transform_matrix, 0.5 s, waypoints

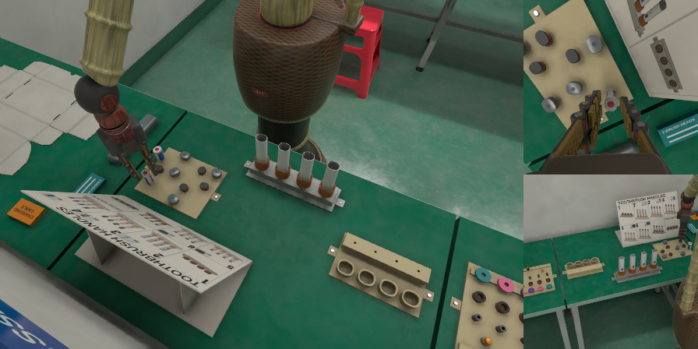R 646 -112 72, -1 0 -100, 92 -38 -1, 31. Base. Camera 895 424 787, -47 -29 -84, -50 86 -2
matrix: 0.384 0.923 -0.005 0.646 0.923 -0.384 0.001 -0.112 -0.001 -0.005 -1.000 0.072; gripper: 0.031
base: 0.000 0.000 0.000

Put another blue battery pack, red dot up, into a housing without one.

matrix: 0.384 0.923 -0.006 0.646 0.923 -0.384 0.001 -0.113 -0.001 -0.006 -1.000 0.064; gripper: 0.009
